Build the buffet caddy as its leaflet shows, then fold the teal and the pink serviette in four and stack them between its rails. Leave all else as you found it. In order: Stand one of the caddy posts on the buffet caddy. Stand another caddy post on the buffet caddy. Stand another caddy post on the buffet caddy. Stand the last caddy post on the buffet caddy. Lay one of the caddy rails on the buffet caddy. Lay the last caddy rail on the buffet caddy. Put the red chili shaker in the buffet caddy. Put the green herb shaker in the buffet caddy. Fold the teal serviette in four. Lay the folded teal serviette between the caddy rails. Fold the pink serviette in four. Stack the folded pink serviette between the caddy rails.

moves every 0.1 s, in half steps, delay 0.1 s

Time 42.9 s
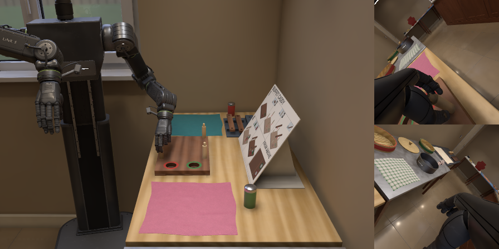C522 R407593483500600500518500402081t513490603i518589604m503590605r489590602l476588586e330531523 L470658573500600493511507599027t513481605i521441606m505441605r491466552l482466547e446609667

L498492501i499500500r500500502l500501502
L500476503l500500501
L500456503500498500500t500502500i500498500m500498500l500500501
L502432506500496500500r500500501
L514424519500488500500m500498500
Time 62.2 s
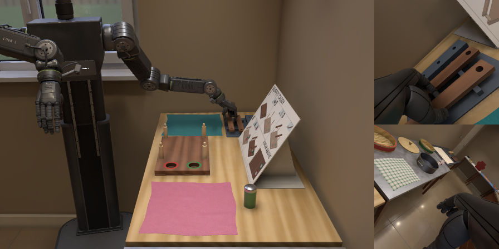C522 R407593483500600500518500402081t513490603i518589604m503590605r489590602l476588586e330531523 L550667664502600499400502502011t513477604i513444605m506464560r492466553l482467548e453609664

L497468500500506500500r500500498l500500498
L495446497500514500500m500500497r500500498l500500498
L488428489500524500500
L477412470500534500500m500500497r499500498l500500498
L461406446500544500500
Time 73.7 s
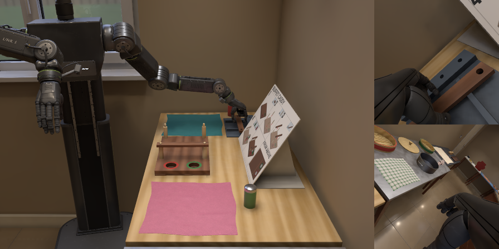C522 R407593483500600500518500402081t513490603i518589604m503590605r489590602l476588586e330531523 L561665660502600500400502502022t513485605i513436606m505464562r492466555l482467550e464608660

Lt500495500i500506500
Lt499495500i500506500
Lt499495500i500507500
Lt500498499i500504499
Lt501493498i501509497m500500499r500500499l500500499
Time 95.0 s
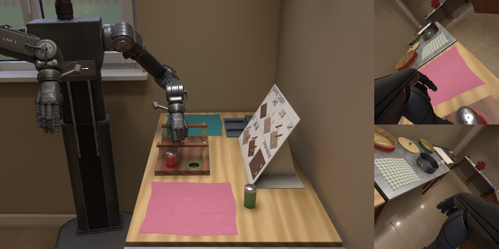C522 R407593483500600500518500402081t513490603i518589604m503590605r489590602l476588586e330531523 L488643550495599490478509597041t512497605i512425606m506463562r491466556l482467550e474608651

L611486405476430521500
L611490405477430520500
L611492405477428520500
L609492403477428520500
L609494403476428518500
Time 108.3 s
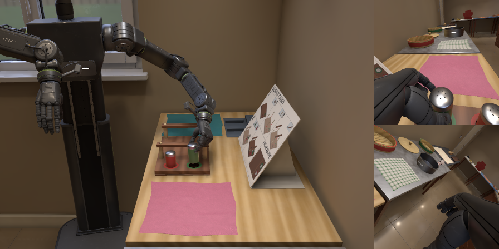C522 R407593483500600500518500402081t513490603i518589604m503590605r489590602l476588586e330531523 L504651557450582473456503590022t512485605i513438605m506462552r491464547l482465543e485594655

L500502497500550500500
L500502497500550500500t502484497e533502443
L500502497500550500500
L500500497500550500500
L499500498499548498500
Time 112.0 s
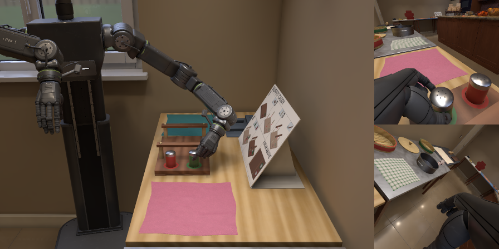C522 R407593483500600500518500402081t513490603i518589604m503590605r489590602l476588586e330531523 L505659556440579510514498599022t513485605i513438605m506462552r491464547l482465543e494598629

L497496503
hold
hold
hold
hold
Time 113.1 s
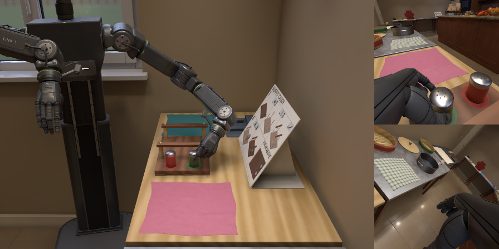C522 R407593483500600500518500402081t513490603i518589604m503590605r489590602l476588586e330531523 L505659556440579510514498599024t513486605i513437605m506462552r491464547l482465543e494599629

Lt500502500i500498500
Lt500505500i500495500m500500501r500500501l500500501
Lt500506500i500494500m500501505l500501503
Lt500504500i500495500r500502505
Lm500500505r500501503l501502505
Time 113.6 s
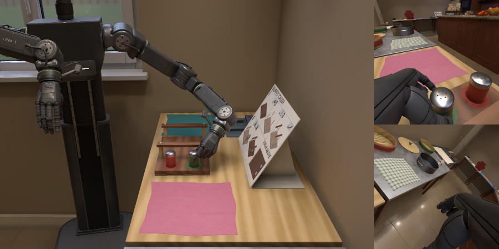C522 R407593483500600500518500402081t513490603i518589604m503590605r489590602l476588586e330531523 L505659556440579510514498599032t513492605i513431605m506463555r491464548l481466544e494599629

L497496503m500500505r501503504l500500503
L496484501i500499500m500500505r500501503l500500502e508486503
L497468500t500498500i500501500r500500504l500500503e518470511
L497444500t499497500i500504500l501501502e524456522
L496426501499498498500t499499500i500501500
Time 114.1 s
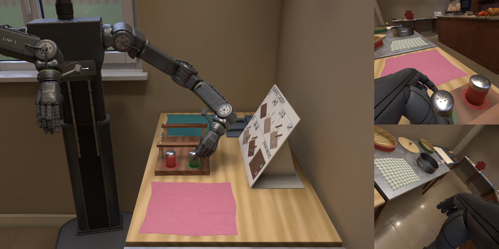C522 R407593483500600500518500402081t513490603i518589604m503590605r489590602l476588586e330531523 L505657556440580510514498599033t513492605i513430605m506463562r492466554l482467549e495597630

L481410490495494494500t500497500i500504500
L461402476491490489500t500500499i500499500
L433408452487486485500
L408420434484482482500t500501500
L393440418483482480500e511470506
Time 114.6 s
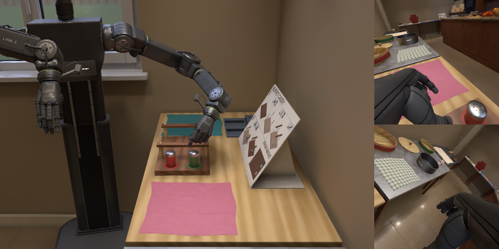C522 R407593483500600500518500402081t513490603i518589604m503590605r489590602l476588586e330531523 L499640551446584503508502600031t513491604i513431605m506463562r492466555l482467550e498587638

L383456411482480482500e521466482
L379468406480480480500e530462458
L375476407479482481500e524486442
L373478408479482481500e495546439
L375480407479482481500e456612437
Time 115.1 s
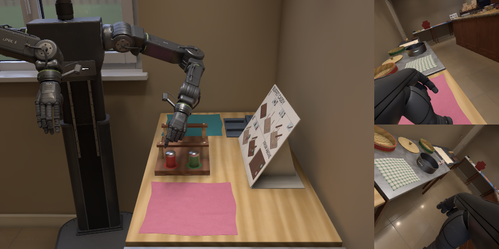C522 R407593483500600500518500402081t513490603i518589604m503590605r489590602l476588586e330531523 L477633533459590488496512599031t513491605i513431605m506463562r492466555l482467550e502581635

L378480407479482481500
L385480406479480481500
L396482416482482482500
L409484425484484485500
L425486441488488486500
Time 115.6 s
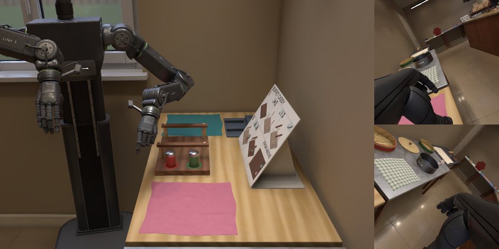C522 R407593483500600500518500402081t513490603i518589604m503590605r489590602l476588586e330531523 L455630515473592472487525596031t513491605i513431605m506463562r492466555l482467550e490604621

L441490456491490489500
L461492473
L478496487
hold
hold
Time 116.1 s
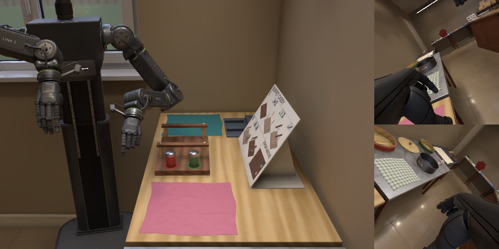C522 R407593483500600500518500402081t513490603i518589604m503590605r489590602l476588586e330531523 L446629507479592467484530594031t513491605i513431605m506463562r492466555l482467550e479615612

hold
B500500501
B500499504
B501498508
B501497512
B502496517
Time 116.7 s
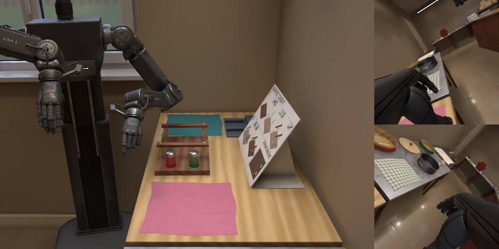C522 R408593483500600500519500402081t513490603i518589604m503590605r489590602l476588586e331531522 L447629507480592466483531594031t513491605i513431605m506463562r492466555l482467550e478615612

B502495522
B503493527
B503492531
B503491535
B504491539
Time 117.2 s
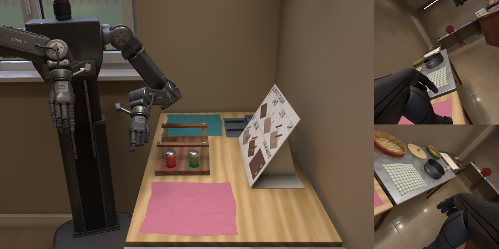C522 R417593485500600500527500404081t513490603i518589604m503590605r489590602l476588586e337531516 L454629512483592465475531592031t513491605i513431605m506463562r492466555l482467550e476615619

B505490544
B505489548
B505487552
B506486555
B506486559
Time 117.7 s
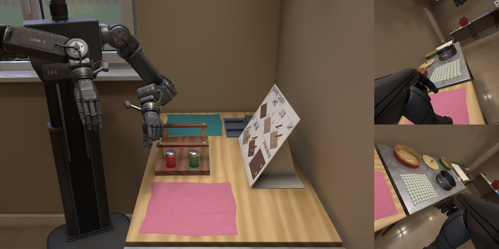C522 R434593489500600500542500409081t513490603i518589604m503590605r489590602l476588586e349531508 L466629522488592462461530587031t513491605i513431605m506463562r492466555l482467550e471615631

B506485563
B507484566
B508483569
B508483572
B508482575
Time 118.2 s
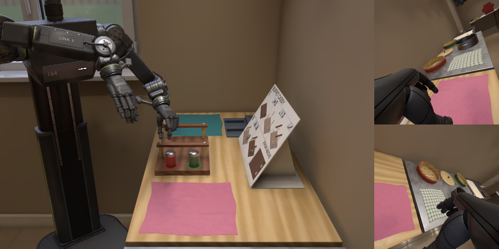C522 R456593500500600500562500421081t513490603i518589604m503590605r489590602l476588586e369531499 L479629539497592461442531576031t513491605i513431605m506463562r492466555l482467550e460615647

B508482578
B509481580
B509480582
B509480584
B509480586
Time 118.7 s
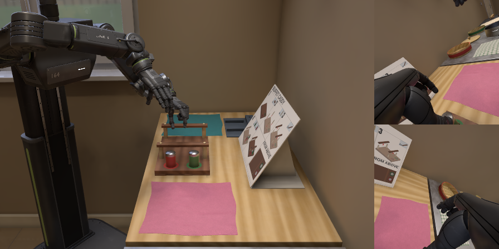C522 R479593520500600500581500442081t513490603i518589604m503590605r489590602l476588586e396531495 L491629564508592462423531556031t513491605i513431605m506463562r492466555l482467550e442615662

B510479588
B510478589
B510479590
B510479591
B510478592
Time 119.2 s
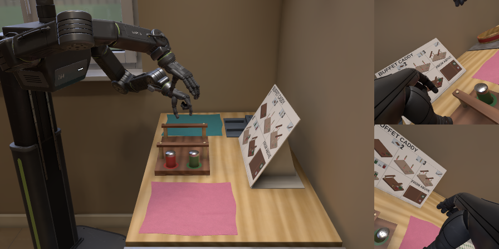C522 R497593549500600500595500470081t513490603i518589604m503590605r489590602l476588586e426531499 L494629594520592466410531530031t513491605i513431605m506463562r492466555l482467550e417615672

B510478592
B511478592
B511478592
B510478592
B510479591
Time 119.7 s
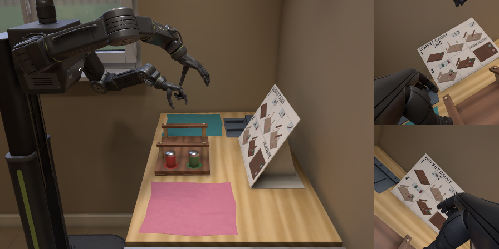C522 R505593583500600500600500503081t513490603i518589604m503590605r489590602l476588586e455531513 L488629625530592474405531499031t513491605i513431605m506463562r492466555l482467550e390615674

B510479590
B510479589
B510479588
B510479587
B509479585
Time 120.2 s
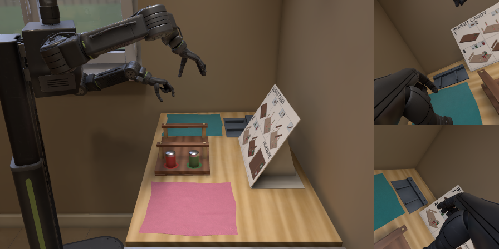C522 R502593618500600500594500534081t513490603i518589604m503590605r489590602l476588586e476531536 L472629653536592485410531468031t513491605i513431605m506463562r492466555l482467550e364615667

B509480583
B509481581
B508481579
B508482576
B508483574
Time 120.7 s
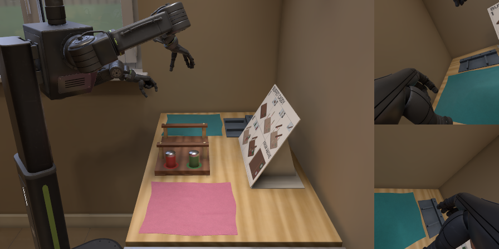C522 R489593648500600500580500560081t513490603i518589604m503590605r489590602l476588586e489531561 L451629672539592497423531443031t513491605i513431605m506463562r492466555l482467550e343615653

B508483571
B507484567
B507485564
B506485561
B506486557
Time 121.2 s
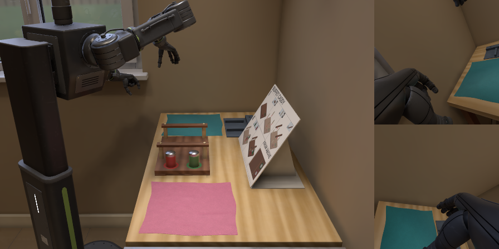C522 R472593669500600500562500578081t513490603i518589604m503590605r489590602l476588586e493531585 L429629682539592507440531426031t513491605i513431605m506463562r492466555l482467550e329615638

B505487553
B505488549
B505489546
B505490542
B504491537
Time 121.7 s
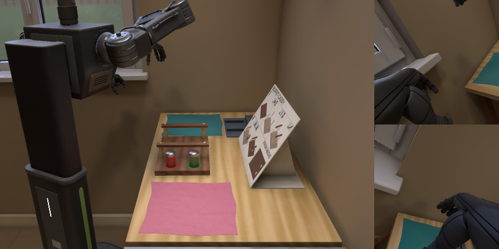C522 R456593681500600500546500589081t513490603i518589604m503590605r489590602l476588586e493531603 L411629686537592514455531416031t513491605i513431605m506463562r492466555l482467550e321615624

B503492532
B502493528
B502494524
B502495520
B502497515
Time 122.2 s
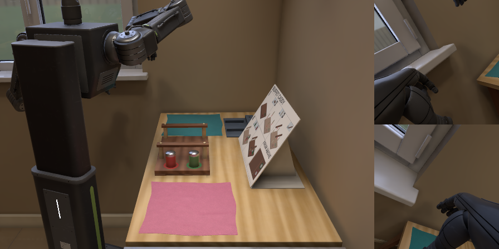C522 R445593687500600500536500593081t513490603i518589604m503590605r489590602l476588586e491531613 L400629687535592518465531412031t513491605i513431605m506463562r492466555l482467550e318615615

B501498510
B500499505
hold
hold
hold
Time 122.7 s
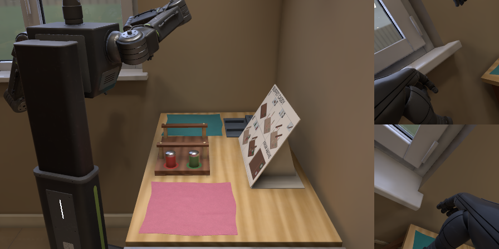C522 R442593689500600500533500594081t513490603i518589604m503590605r489590602l476588586e490531616 L397629687534592519468531410031t513491605i513431605m506463562r492466555l482467550e317615612

hold
hold
Ri499500500m500494500r500499500
Ri497500500m500472495r500483501l501493503
Ri496500500m501453477r501456489l503469505
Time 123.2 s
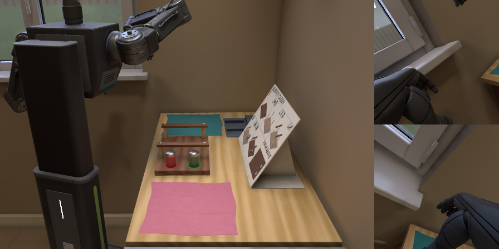C522 R442593689500600500533500594081t513490603i518589604m503588605r489590602l476588586e490531616 L397629687534592519468530410031t513491605i513431605m506463562r492466555l482467550e317615612

Ri496500500m502456463r502447464l506449489
Rm502476466r502464455l505454464
Rm501492481r501486468l504477460
Rm500498493l501496475
Rm500499495r500500498l500500494
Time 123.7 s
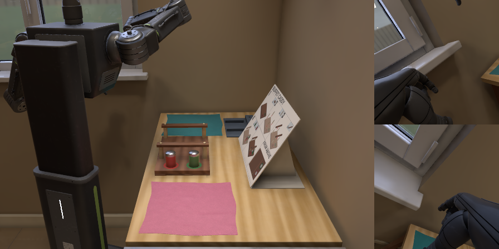C522 R442593689500600500533500594060t513489603i513588604m505537567r491534561l483532559e490531616 L397629687534592519468531410031t513491605i513431605m506463562r492466555l482467550e317615612

R503496497t500502501i500497501r500501496l500500498 L502496496t500501500i500499500
R515490493t500508501i500492501 L509486495
R532484491500498500500t500511501i500488501 L519478494498498501500
R558494484501496502500t500512501i500490500 L540476492496498501500i500499500
R584512481501494502500 L562480489494498502500
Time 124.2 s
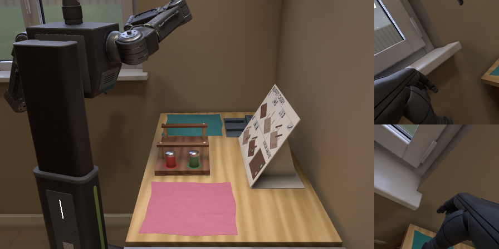C522 R445591688500600500533500595047t513497604i513577607m505536562r491534556l482533550e493531614 L398627687534592519468530410032t513492605i513430605m506463562r492466555l482467550e319616614

R608536475500492503500i500500499e577522449 L582492485491498502500
R624556472500490503500t500503498i500497499e582532442 L599502483491496502500
R633570470500490503500t500499500i500494500e583540437 L612512480490496504500
R637580469500490503500t500517499i501478497m500500498r500500498l501500498e579550435 L621520478490496504500
R639582468500490503500t500503500i500499500m500501500r501500500l501500500e570550434 L627524475490496504500
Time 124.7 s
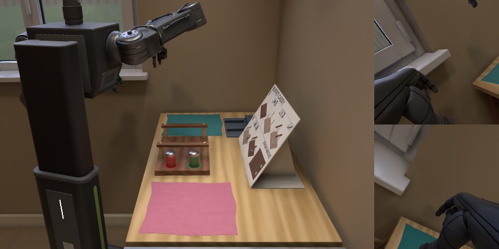C522 R464598685499600500527500596036t513505605i513571605m505536562r491534556l482533550e506535605 L413627685533593514470525408033t513492605i513430605m506463562r492466555l482467550e333620618

R640584469501490502500t501513499i501491499r500500499l500500499e563550432 L629528476489496502500
R640584469501490502500t500495500i500511501r500500501l500500501e554548435 L629530476489496502500e604494532
R637586469501490502500m500500501e546548440 L628530477489496502500e588474550
R637584469501490502500e536546447 L625534477490496504500e579462561
R635584470501490502500i499503500e527544455 L621540481490494504500e589464545
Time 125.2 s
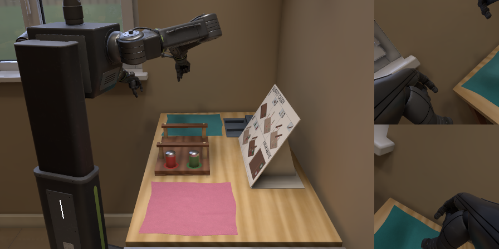C522 R492615679497600500520501598029t513511605i513568605m505537562r492534555l482533550e519544592 L439633680530595507472516406033t513492605i513429605m506463562r492466555l482467550e355621623

R634588469501490502500e519544467 L618548480489494502500e599472523
R631592471501490502500 L613556481489494502500
R624600472501490502500 L605568481489496502500e598472500
R614608476501492502500 L592578481489496502500e584464512
R595614481503492500500 L570584487489496502500e566458522
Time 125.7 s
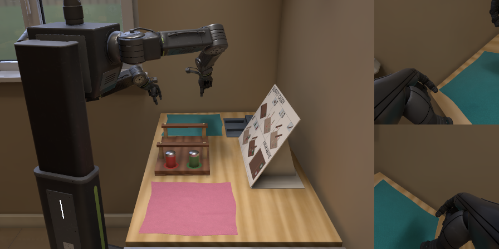C522 R519634674494600500513501599033t513508605i512571605m505537562r492534556l482533550e523554585 L463643676527596501475508404033t513492605i513429605m506463562r492466555l482467550e374615628

R575618486502492499500 L550584491491496502500e554460522
R551612488502492499500 L529578496493496501500e543464519
R532600488500494500500 L516570497493498501500e535472512
R515582493501494502500 L506556500e526478509
R503564495 L500544500494498500500e520484504
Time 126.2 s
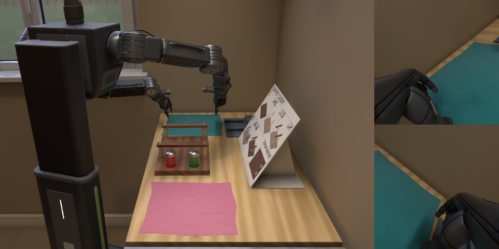C522 R534656671494600500507501600033t513508605i512571605m505537562r492534556l482533550e520573586 L475659674525597496477502403033t513492605i513429605m506463562r492466555l482467550e385608631

R497540497 L497526500
hold
L497502500500500500500
hold
hold
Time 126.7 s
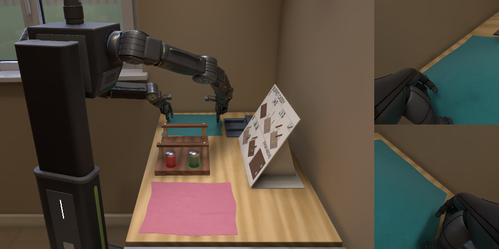C522 R535665671493600500506500600033t513508605i512571605m505537562r492534556l482533550e515582588 L475665674525597494478499402033t513492605i513429605m506463562r492466555l482467550e387607632

hold
L497498497
hold
R493494495
hold
R493494495
hold
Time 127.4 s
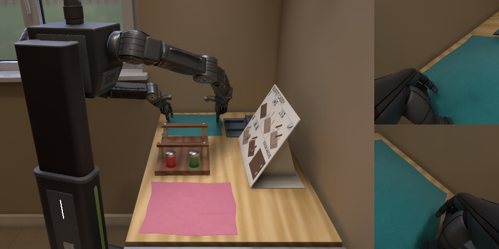C522 R535665670493600500506500600033t513508605i512571605m505537562r492534556l482533550e515582588 L475665674525597494478500403033t513492605i513429605m506463562r492466555l482467550e387607632

hold
hold
R494508505502498499500 L497510500500498500500e510492502
R491520511500496497500 L498522501499496498500e515488503
R489530512 L498530501e520486501
R489530509 L498530501e518488500
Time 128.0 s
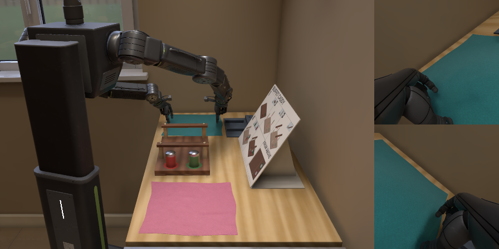C522 R535666671493600500505500600033t513508605i512571605m505537562r492534556l482533550e514583589 L475667674525597494478500402033t513492605i513429605m506463562r492466555l482467550e388606632

R491526502 L496524501e516490500
R496518498500500500500 L497516500e514490501
R496510495 L496510498
hold
hold
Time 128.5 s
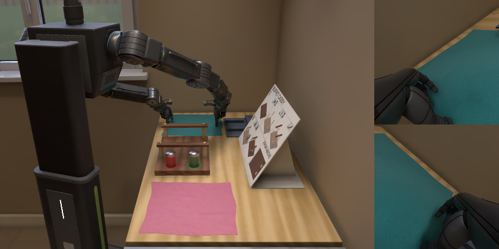C522 R534671672494600500504500600033t513508605i512571605m505537562r492534556l482533550e509588593 L475672675526596494479499402033t513492605i513429605m506463562r492466555l482467550e390604632

R496500498
L497500500
Rt500499499
Ri501500500
Lt499501500i499500500
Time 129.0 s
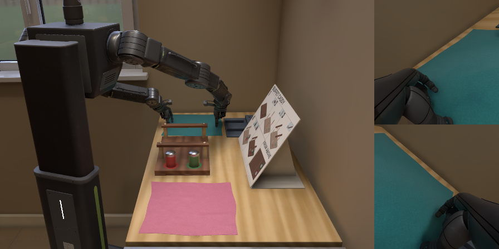C522 R534672672494600500504500600033t513508604i512570605m505537562r492534556l482533550e508589593 L475672675526596494479499402033t513492605i513429605m506463562r492466555l482467550e390604632

L499502498
R495500497
R495502497 L499504498
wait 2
Rt500501501
hold
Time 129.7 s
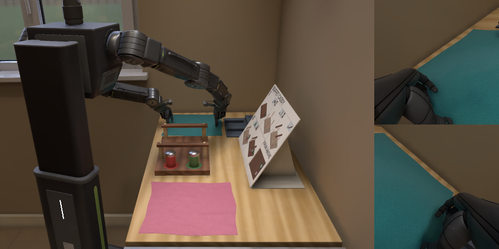C522 R534672672494600500504500600034t513508604i513571605m505537562r492534556l482533550e508589593 L475672675526596494479499402033t512492605i512430605m506463562r492466555l482467550e391604632

Rt500506500i500494500 Lt500496500i500505500
Rt500505500
R497504497
Rt500504500i500495500 L496504498t500495500i500505500
R497502497t500504500i500495500 Li500505500
Li500505500
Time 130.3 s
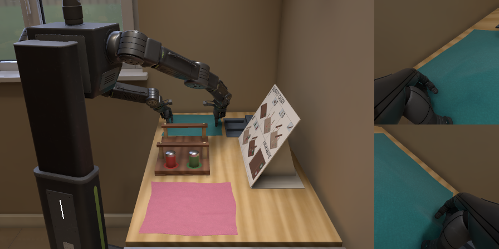C522 R534672672494600500504500600028t513511604i513567605m505537562r492534556l482533550e508589593 L475672675526596494479499402030t513490605i512432605m506463562r492466555l482467550e391604632

Rt500504500i500495500 Lt500496500i500505500
R497504497t500504500 Lt500496500i500505500
Rt500504500i500495500 Lt499495500i500505500
Rt500505500 Li500505500
R497502497i500495500 L499506498t499495500i500505500
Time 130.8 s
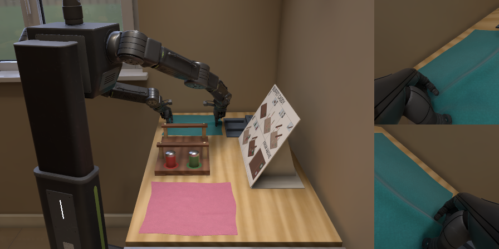C522 R534672672494600500504500600022t513515605i513562605m505537562r492534556l482533550e508589593 L475672675526596494479499402024t513487605i512437605m506463562r492466555l482467550e391604632

Rt500505500i500495500 Lt499495500i500505500
Rt500505500i500495500 Lt500495500i500506500
R497504497t500505500i500495500 L497504500t500494500i500506500
Rt500505500i500495500 Lt500494500i500506500
Rt500505500i500495500 Lt500493500i501507500
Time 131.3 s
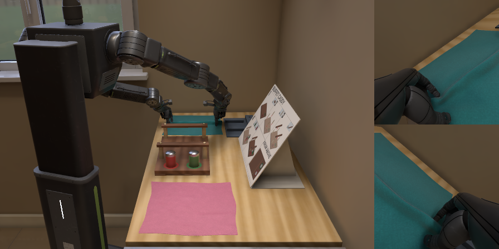C522 R534671672494600500504500600015t513520605i513557605m505537562r492534556l482533550e508589594 L475671675526596494479499402018t513484605i512442606m506463562r492466555l482467550e391604632

Rt500505500i501494500 Lt500493499i501507499
R497502497t500505500i501494500 Lt499493499i500507499
Rt500506500i501494500 Lt499493499i500506500
Rt499506500i500494500 L497504500
R497504497t499506500i500494500 Lt499495500i501505500
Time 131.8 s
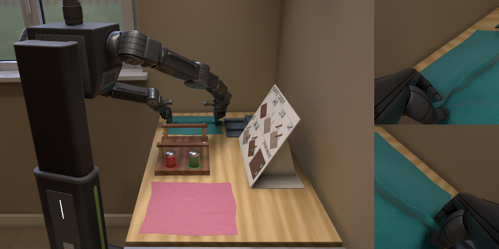C522 R534671672494600500504500600005t513526605i514550606m505537562r492534556l482533550e508589593 L475672674526596494479499402007t514477605i513451605m506463562r492466555l482467550e391604632

Rt500506499i501494499 Lt500495500i501506499
Rt500506499i501493498 L496506498i501506499
R496502495t500506499i501493498 Lt499494500i501506499
Rt500505500i501495499 Lt499493499i501506498
Rt501505498 Lt499496499i500504499
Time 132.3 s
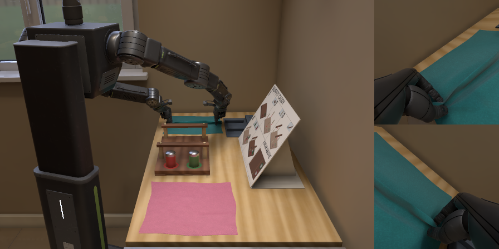C522 R534671672494600500504500600000t512532605i514545606m505537562r492534556l482533550e508589593 L475672675526596494479499402001t514473605i514455606m506463562r492466555l482467550e391604632

Rt501513495i502486495m500500498r500500498l500500498 L497506500t500489496i501509496m500500499r500500499l500500499
R499504498t502520492i503479491m500500497l501500498 L497504500t501481493i503516493m500500497r500500497l500500498
Rt502521492i504479491r500500497 Lt501477492i504519491l501500498
Rm500500497l501500498 L497504500t501478492m500500497l501500498
R497502497r500500498 Lm500500497r500500498l501500498
